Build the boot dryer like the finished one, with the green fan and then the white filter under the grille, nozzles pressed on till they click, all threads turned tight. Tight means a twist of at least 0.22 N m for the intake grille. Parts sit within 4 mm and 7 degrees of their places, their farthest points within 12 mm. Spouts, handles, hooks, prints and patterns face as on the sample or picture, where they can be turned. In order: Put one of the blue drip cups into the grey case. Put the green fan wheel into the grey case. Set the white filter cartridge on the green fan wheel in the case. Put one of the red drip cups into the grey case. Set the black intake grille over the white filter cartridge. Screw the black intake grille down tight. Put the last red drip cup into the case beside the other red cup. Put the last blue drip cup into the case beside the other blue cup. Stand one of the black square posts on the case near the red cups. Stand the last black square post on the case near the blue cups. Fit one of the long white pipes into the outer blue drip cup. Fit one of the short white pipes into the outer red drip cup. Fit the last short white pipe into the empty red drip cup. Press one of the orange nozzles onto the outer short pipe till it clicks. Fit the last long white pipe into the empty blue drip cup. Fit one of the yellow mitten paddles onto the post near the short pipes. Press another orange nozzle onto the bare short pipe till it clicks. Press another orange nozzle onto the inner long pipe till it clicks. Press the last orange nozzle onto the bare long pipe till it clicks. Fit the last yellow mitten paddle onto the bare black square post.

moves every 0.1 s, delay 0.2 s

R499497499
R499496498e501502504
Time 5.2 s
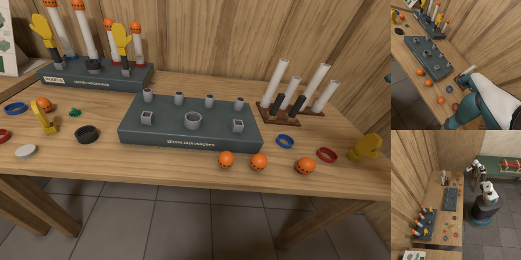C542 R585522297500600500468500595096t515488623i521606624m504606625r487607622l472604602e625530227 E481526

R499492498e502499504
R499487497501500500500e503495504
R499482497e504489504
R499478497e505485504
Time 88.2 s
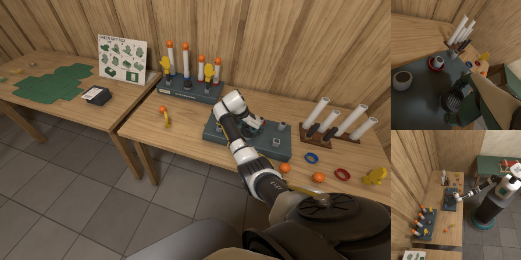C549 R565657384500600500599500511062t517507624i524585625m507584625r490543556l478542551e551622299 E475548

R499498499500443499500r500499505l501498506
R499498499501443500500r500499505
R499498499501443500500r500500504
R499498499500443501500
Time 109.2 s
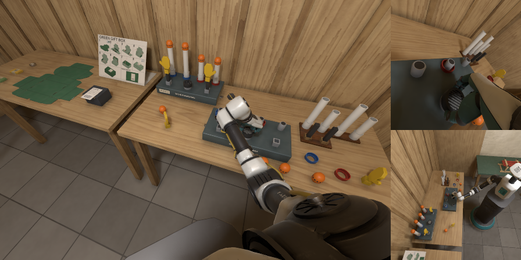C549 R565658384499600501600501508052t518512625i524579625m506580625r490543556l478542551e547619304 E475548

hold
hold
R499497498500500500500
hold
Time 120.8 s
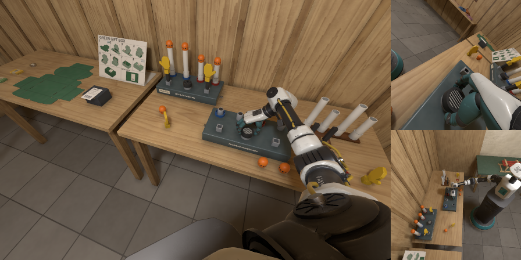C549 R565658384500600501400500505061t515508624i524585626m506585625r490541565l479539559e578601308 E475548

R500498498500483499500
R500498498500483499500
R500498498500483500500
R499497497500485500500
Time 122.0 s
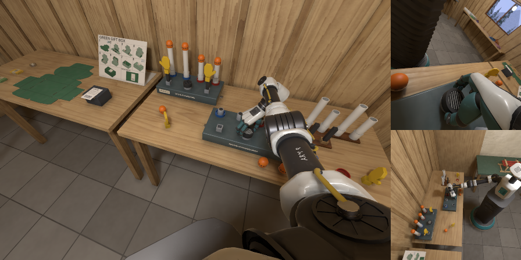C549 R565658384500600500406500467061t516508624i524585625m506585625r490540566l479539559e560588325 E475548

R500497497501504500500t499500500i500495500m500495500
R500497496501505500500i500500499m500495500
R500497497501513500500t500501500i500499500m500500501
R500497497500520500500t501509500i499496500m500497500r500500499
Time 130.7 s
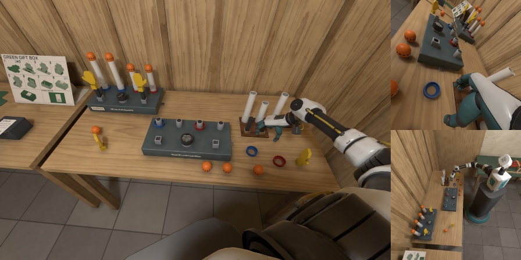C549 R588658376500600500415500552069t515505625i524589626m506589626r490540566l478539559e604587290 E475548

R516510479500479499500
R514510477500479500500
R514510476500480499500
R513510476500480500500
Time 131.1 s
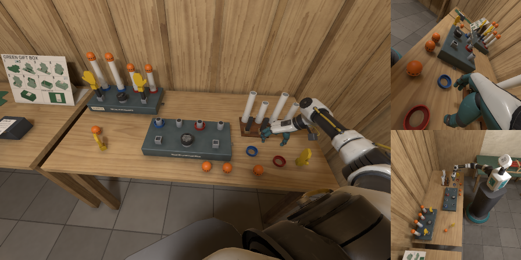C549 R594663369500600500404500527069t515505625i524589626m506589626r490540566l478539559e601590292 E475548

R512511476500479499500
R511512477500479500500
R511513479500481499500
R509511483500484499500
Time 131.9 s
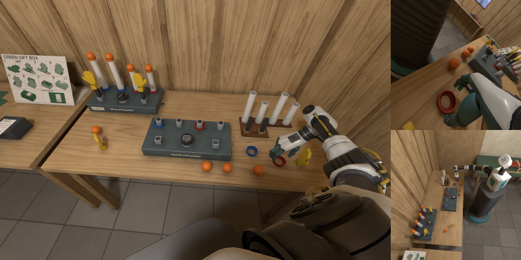C549 R603672356500600500401500483069t515505625i524589626m506589626r490540566l478539559e595595297 E475548

hold
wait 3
R498497498
R498497497
hold
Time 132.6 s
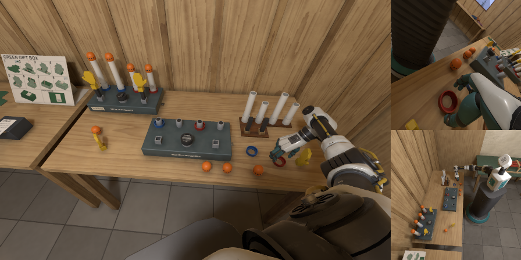C549 R603672356500600500402500482069t515505625i524589626m506589626r490540566l478539559e595595297 E475548

hold
hold
R499505498
R498513497500499500500
R498516497
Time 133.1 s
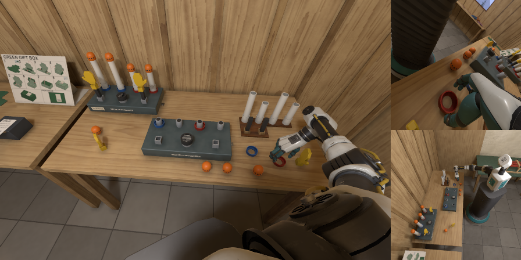C549 R603672356500600500402500482069t515505625i524589626m506589626r490540566l478539559e595595297 E475548

R497513498
R497506498500500499500
hold
hold
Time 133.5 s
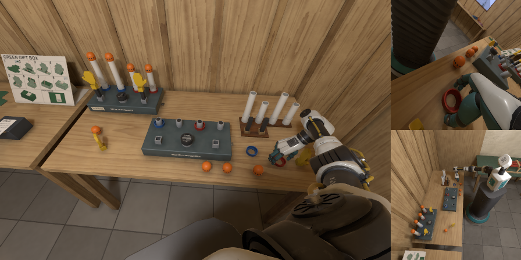C549 R603678356499600500402499482069t515505625i524589626m506589626r490540566l478539559e588598302 E475548

hold
hold
hold
hold
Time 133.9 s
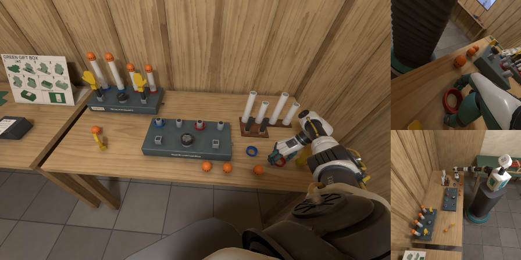C549 R603679356500600500402500482069t515505625i524589626m506589626r490540566l478539559e588598302 E475548

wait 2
Rt500504500i500496500m500495500
hold
Rt500504500i500496500m500495500
Rt500504500i500495500m500495500
Rt500504500i500495500m500495500
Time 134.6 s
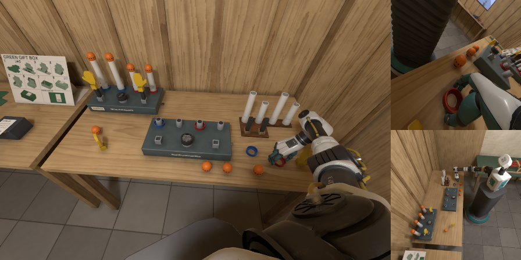C549 R603679356500600500402500482062t515508625i524586626m506584626r490540566l478539559e589598302 E475548

Rt500504500i500495500m500494500
Rt500504500i500495500m500494500
Rt500499500i500495500m501500500
Ri500495500
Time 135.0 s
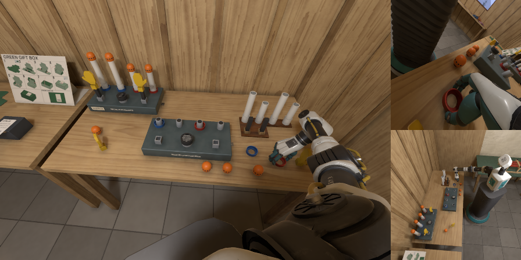C549 R603679356500600500402500482054t515511625i524580626m506580626r490540566l478539559e589598301 E475548

Rt500507500i500498500m500496499r500500499
Rt501516498i499496499m500492498r500500497l501501498
Rt501522497i499493499m499489497
R498491498500502500500r500500497l501501497
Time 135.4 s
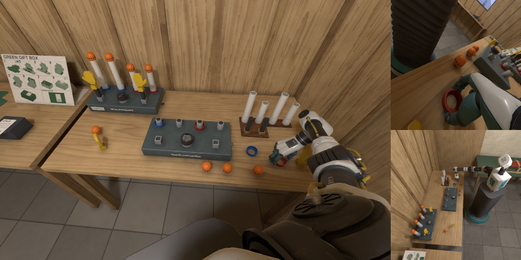C549 R603679356500600500402500482053t515510625i524578626m506578626r490540566l478539559e589598302 E475548

R496479499500504500500t501520497i499490498m500488497r500500497
R493467502500508500500l501500498
R483460507500514500500r500500497l500500498
R473458513500519500500
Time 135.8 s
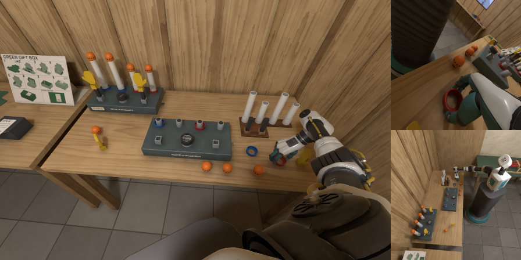C549 R602675356500600500401500485051t516512624i524578625m506578625r490540562l479540556e596595295 E475548

R463460519500521500500i499491499r500501497l500500498
R459464523501522501500
R456469525501522501500t500520497r500501498l500501498
R456472526501522501500
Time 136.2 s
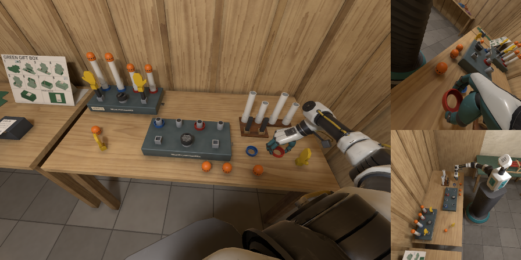C549 R592661362501600499400501508051t516512624i524578625m506578625r490540559l479540554e606582290 E475548

R455474527500522500500
R456477527500522500500r500501499l500501499
R453480527500522500500
R453482528501522500500
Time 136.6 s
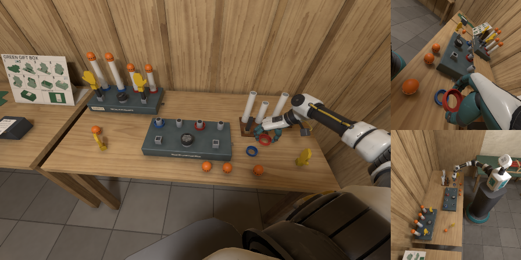C549 R576651371501600499407501536051t515512624i524578625m506578625r490541558l478541552e607580290 E475548

R452484528501522500500r500501499
R452486529501523500500
R452490529501523500500
R452493529501522500500
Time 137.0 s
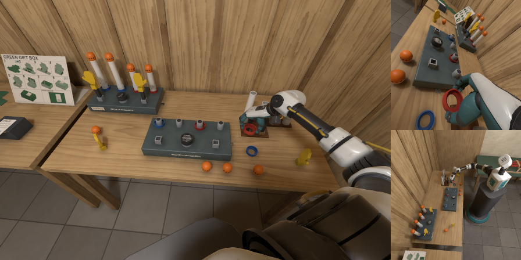C549 R559645382500600499420501560051t515512624i524577625m506578625r490542556l478542551e596598293 E475548

R453498528500521500500
R456504526500520500500
R464511521500518499500
R475516514500514499500
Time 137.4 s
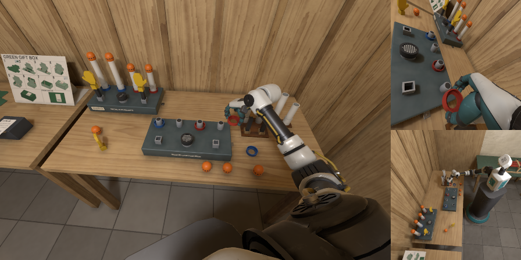C549 R541643393499600500441500580051t515512624i524577625m506578625r490542556l478542551e571614300 E475548

R487515507500510499500
R495511502501506499500
R499506499
R500503498
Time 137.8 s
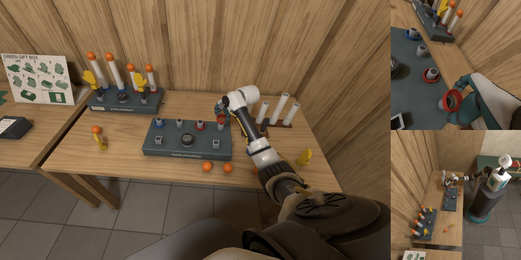C549 R533648398500600499456501590051t515512624i524577625m506578625r490542556l478542551e559618301 E475548

R500500499500501500500
R500499499
hold
hold
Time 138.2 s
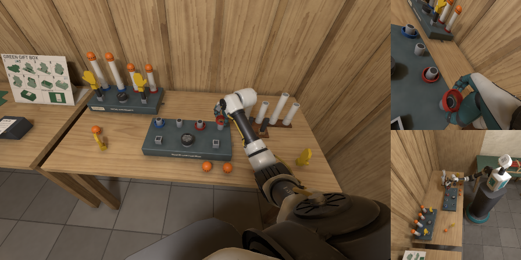C549 R532650399500600500457500590051t515512624i524577625m506578625r490542556l478542551e558619301 E475548

Rt502520497r499501499
hold
R501499499
hold
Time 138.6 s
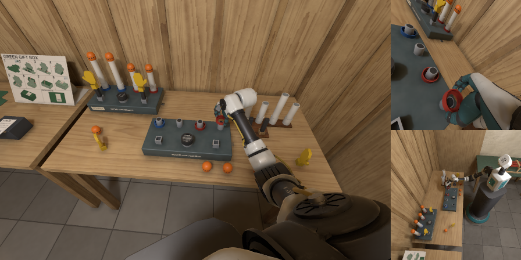C549 R533650399500600500457500590051t515512624i524578625m506578625r490543556l478542551e558619301 E475548

R501499499
hold
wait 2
R500502500
R500507500
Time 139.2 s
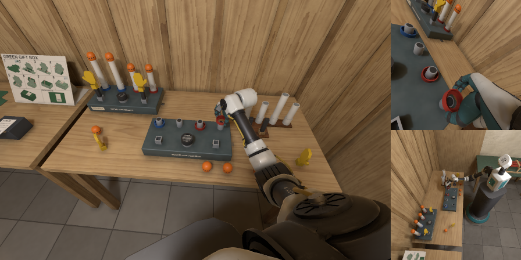C549 R533650399500600500457500590051t516512624i524578625m506578625r489543556l478542551e558619301 E475548

R500513500
R499516499
R499518499
R499518499
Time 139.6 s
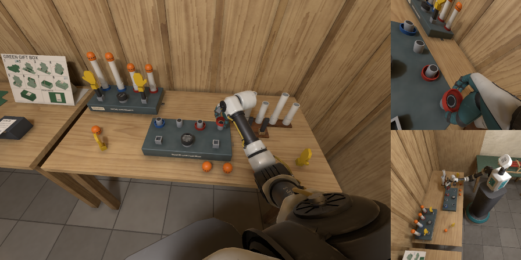C549 R533655399500600500457500591051t516512624i524578625m506578625r489543556l478542551e557620300 E475548

R500516499
R500513498
R499508498
R499505499
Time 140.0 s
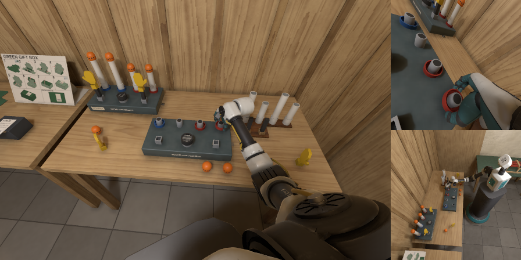C549 R533662399500600500457501590051t516512624i524578625m506578625r489543556l478542551e556621299 E475548

R499502499
hold
hold
hold
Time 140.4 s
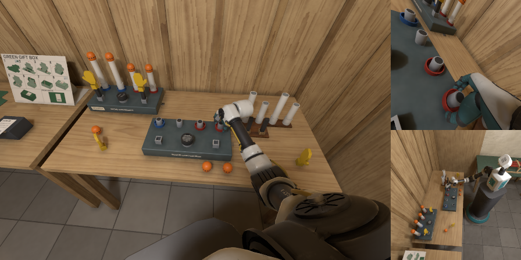C549 R533664399500600500457500590051t516512624i524578625m506578625r489543556l478542551e555621299 E475548

R500498499500499500500t500510499i500495500m500494499
R500498499500498500500t499500500i500499500m500499500
R500497499t500498500i500502500m500502500
R499495499500501500500t500496500i500505500m500504500
R499484498t500492500i500511500m500512500r500499502l500500502
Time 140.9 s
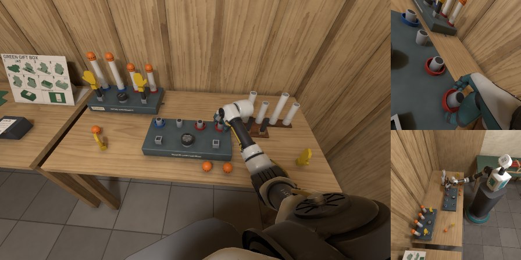C549 R533664399500600500456500590054t515510624i524578625m506579626r489543556l478542551e555621299 E475548

R499472498r501496503l500500503
R500462499t500497500m500507500r500499505l500499504
R501461499m500501500r500499503l502497504
R504470496r500501505l501497504
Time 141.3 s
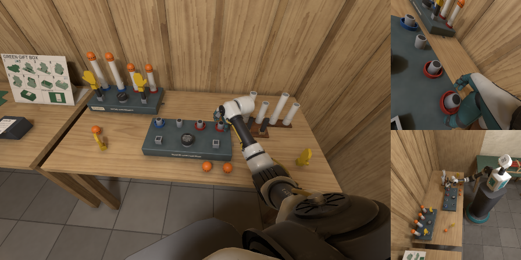C549 R533656399500600500457500590071t515503624i524589625m507590626r490540559l478541554e557620300 E475548

R510482492t500501500l501499503
R524493481500500500500r500501503
R538499472r500500502l500500502
R547505465
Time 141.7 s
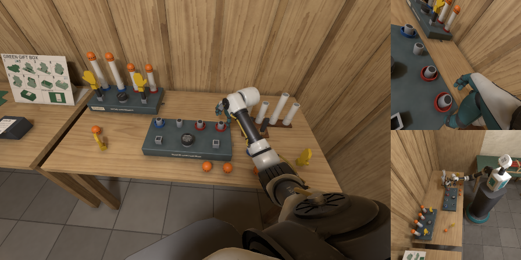C549 R537648396500600500457500590070t515504624i524589625m507590626r490541564l479539558e564618299 E475548

R549510464
R547515464r500499501
R544519466
R541524468
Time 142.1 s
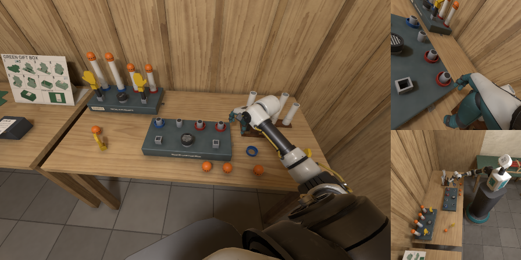C549 R555652384500600500457500590070t515504624i524589625m507589626r490541565l478539560e591608286 E475548

R538529472
R531533477
R522532484
R512527490
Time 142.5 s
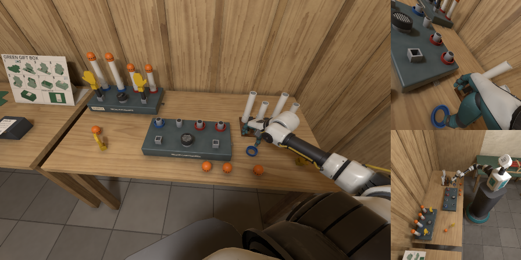C549 R569663373500600500457500590070t515504624i524589625m507589626r490540566l478539560e606593279 E475548

R505520495
R501511498
hold
R499500500
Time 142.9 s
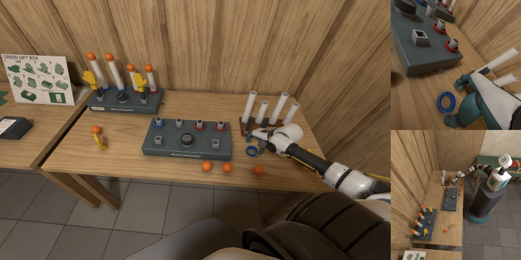C549 R573671371500600500457500590070t515504624i524589625m507589626r490540566l478539560e605598275 E475548

R499499500
hold
hold
hold
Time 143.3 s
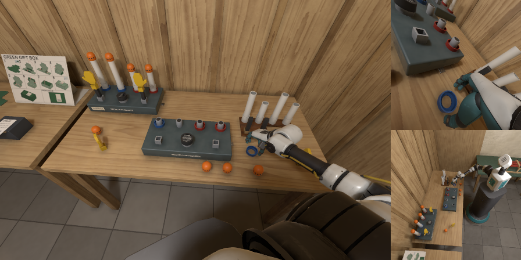C549 R573672371500600500457500590070t515504624i524589625m507589626r490540566l478539560e604599275 E475548

hold
hold
R498499500
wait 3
R498506499
R496514499
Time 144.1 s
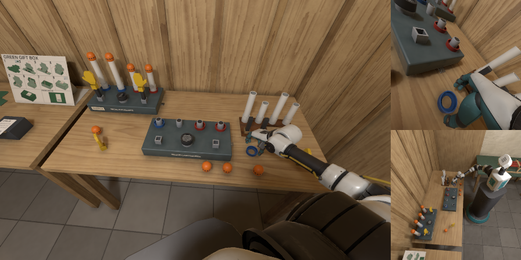C549 R573672371500600500457500590070t515504624i524589625m507589626r490540566l478539560e604599275 E475548

R496517499
R498514499
R499508499
hold
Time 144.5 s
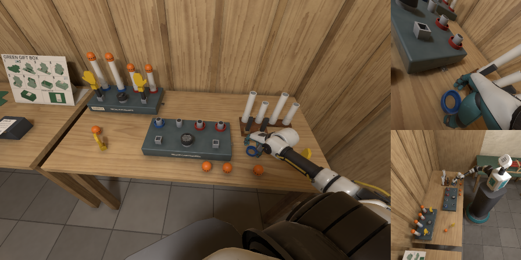C549 R572678371500600500457500590070t515504624i524589625m507589626r490540566l478539560e600606274 E475548

hold
hold
Rt500506500i500495500m500495499
hold
Ri500495500m500495500
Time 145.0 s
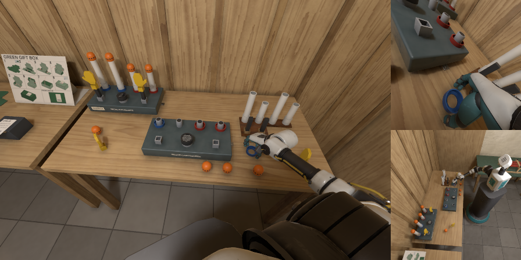C549 R572679371500600500457500590068t515505624i524588625m507588626r490540566l478539560e599607274 E475548

Rt500505500i500495500m500495500
Rt500505500i500495500m500495500
Ri500495500m500495500
Rt500499500i500495500m500500501
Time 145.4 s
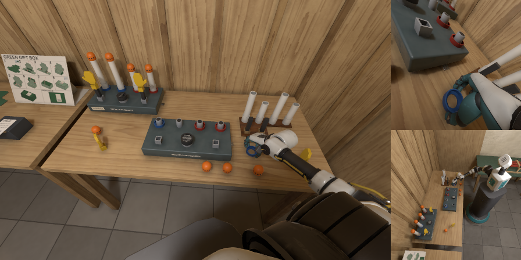C549 R572679371500600500457500590055t515512624i524581625m506582625r490540566l478539560e599607274 E475548

Rt500503500i499499500m500499500
Rt500511499i499497500m500496499r500500498l501501498
Rt501520498i499494499m500492498r500500497
R499491500t501520497i499491499m500491498r500500497l501501497
R498479501t501520497i499489499m500489498r500500497
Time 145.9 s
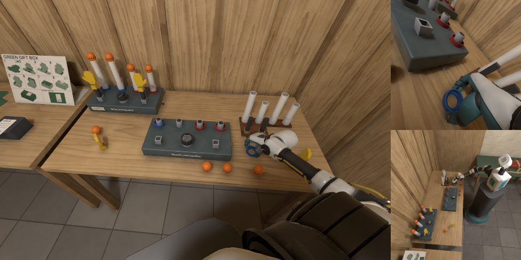C549 R572679371500600500457500590052t515513624i524580626m506581625r490540565l479539559e599607274 E475548

R492465503t501519497r500500497l500500498
R481456505r500500497l500500498
R469454509r500500497l500500498
R459458513
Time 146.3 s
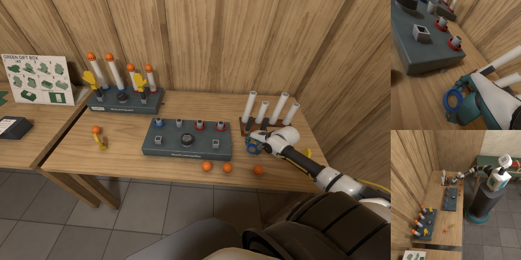C549 R571671372500600500457500590051t515514624i524579626m506580625r490540561l479540556e604599276 E475548

R453465516r500501497l500501498
R448471518
R446476519
R444480519r500501499l500501498
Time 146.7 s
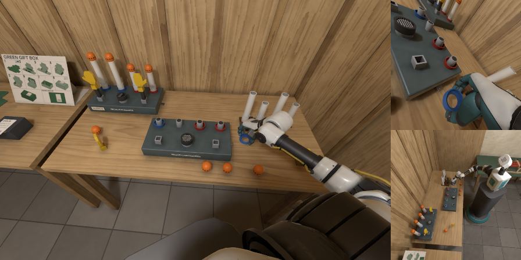C549 R556656376500600500457500590051t516514624i524579626m506580625r490541558l478540553e595607282 E475548

R444484519
R443486519
R443488519r499501499
R443489519
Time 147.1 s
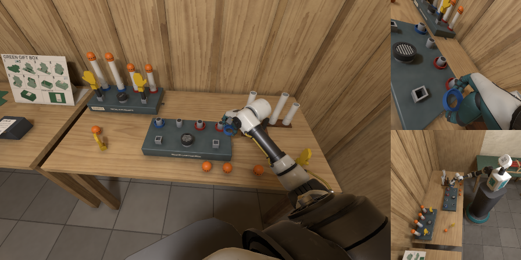C549 R535649384500600500457500590051t516514624i524579626m506580625r490542557l478542551e568622290 E475548

R443491519
R443493518
R442495518
R443497518
